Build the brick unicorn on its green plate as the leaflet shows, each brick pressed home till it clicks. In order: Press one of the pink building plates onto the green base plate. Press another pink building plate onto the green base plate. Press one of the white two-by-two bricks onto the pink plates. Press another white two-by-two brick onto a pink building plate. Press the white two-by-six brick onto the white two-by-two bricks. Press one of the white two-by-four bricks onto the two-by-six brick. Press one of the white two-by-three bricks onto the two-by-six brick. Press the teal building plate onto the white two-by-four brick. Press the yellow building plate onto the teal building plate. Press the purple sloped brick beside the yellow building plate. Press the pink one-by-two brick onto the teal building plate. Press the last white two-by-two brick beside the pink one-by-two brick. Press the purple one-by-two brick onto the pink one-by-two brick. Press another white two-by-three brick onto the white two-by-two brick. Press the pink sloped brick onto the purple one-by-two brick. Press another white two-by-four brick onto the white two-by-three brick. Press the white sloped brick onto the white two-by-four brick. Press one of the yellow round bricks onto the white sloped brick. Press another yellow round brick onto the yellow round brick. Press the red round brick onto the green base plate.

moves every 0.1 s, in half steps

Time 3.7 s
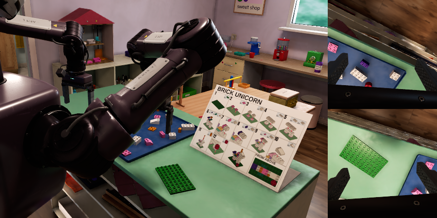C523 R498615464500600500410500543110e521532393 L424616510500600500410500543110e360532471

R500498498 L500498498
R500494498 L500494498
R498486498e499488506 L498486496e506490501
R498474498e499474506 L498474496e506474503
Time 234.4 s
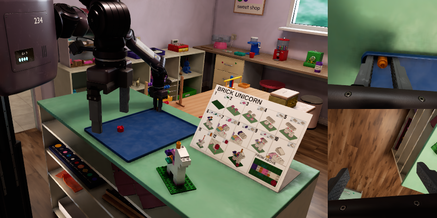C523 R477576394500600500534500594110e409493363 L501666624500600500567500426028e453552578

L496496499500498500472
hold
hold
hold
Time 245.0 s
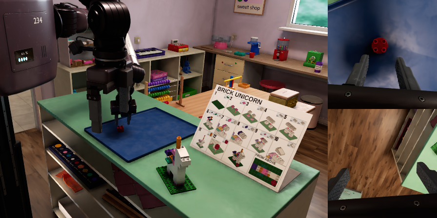C523 R477576394500600500534500594110e409493363 L460655553490593535596500529043e451541582

L483520522508482503500
hold
hold
hold
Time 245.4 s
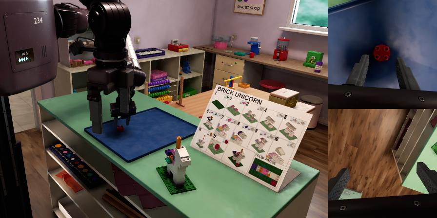C523 R477576394500600500534500594110e409493363 L459657554487592537594500534043e452542580

L496498500
hold
L498500500
L496510502
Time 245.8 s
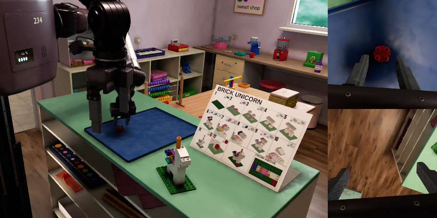C523 R477576394500600500534500594110e409493363 L459657555487592537594500534043e452542581

L495518507
L493522511
L493524511e500514498
L493520509
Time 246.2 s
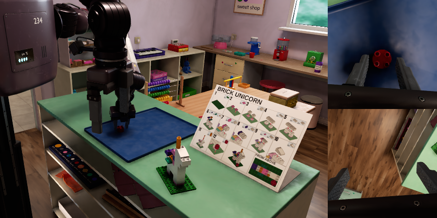C523 R477576394500600500534500594110e409493363 L458662557487592537594500534043e452544580

L493514507
L498508502
hold
L498498498
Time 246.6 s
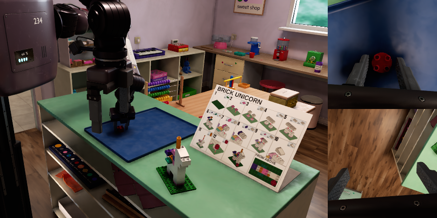C523 R477576394500600500534500594110e409493363 L458664558487592537594500534043e452545580

hold
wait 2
L498498498500498500460
L498498498500498500460
L498498498500500498460
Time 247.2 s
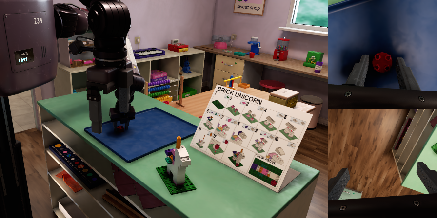C523 R477576394500600500534500594110e409493363 L458664558486592537594500535039e452545580

L498498500500500498461
L496498500500500500500
hold
L501486492
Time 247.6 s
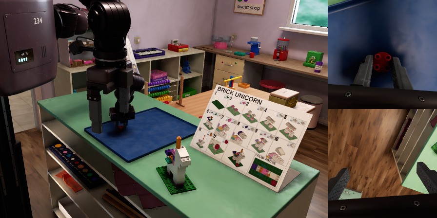C523 R477576394500600500534500594110e409493363 L458664558487592537594500535029e452545580

L504462483
L514448464500508500500
L527448438502524500500
L540460416502536500500
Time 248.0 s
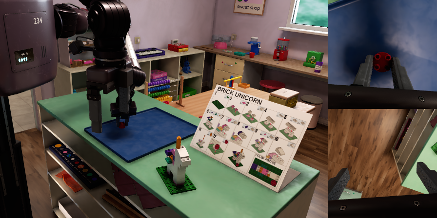C523 R477576394500600500534500594110e409493363 L460656552489592537595500530029e454544579

L547476406502538500500
L546490402500536500500e584506411
L548498403500536500500e582494399
L549500405500538500500e572490394
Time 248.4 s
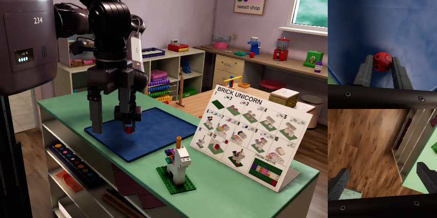C523 R477576394500600500534500594110e409493363 L473652529501592539600500499029e472545561

L546502404500538500500e561486392
L548502403500536500500e547490395
L550502403500536500500e534496403
L548502403500538500500e523504410
